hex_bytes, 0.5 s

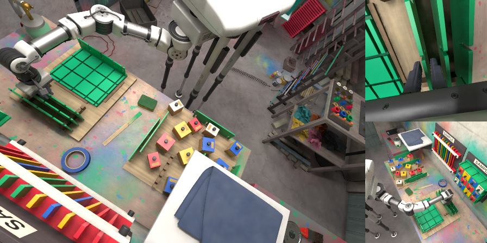R -452 783 389, -1 100 0, -50 -1 -87, 17. Base. Camera 1753, 21 91 36, 97 -22 0

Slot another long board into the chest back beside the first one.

7FF80179D800800800FFF800800800
